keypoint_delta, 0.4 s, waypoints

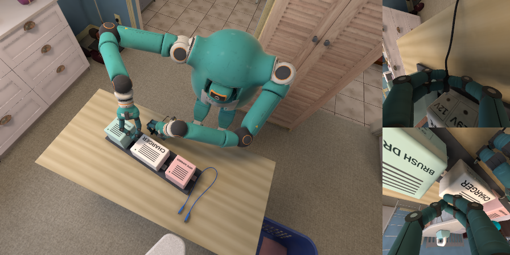R -207 783 369, 7 86 -50, 99 1 14, 0, tips 0 -6 144, 12 2 146, -12 2 146. L -132 878 440, -56 76 32, 62 64 -45, 4, tips 0 12 129, 12 -9 130, -12 -11 131. Base. Camera 1752, 6 88 47, 100 -7 0

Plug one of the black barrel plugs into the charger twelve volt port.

R500500500499499500499500500t500500500i500499500m500499500 L499499500499498502505504498t500492496i500505497m500506496 B500500500
